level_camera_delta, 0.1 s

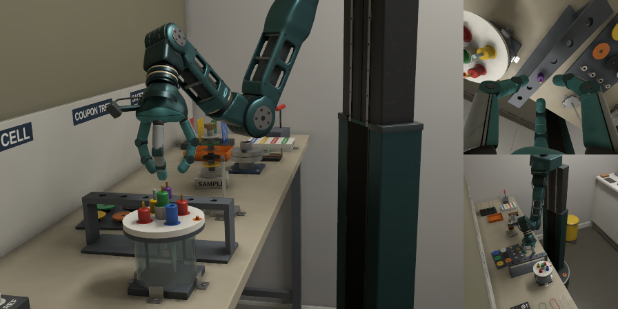R -135 254 999, 0 100 0, 7 0 100, 48, tips 0 -32 152, 28 16 152, -28 16 152. Base. Camera 423, -1 23 97, 100 3 0

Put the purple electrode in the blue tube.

R500521500500500500479t500512500i490495500m510494500 B500500500
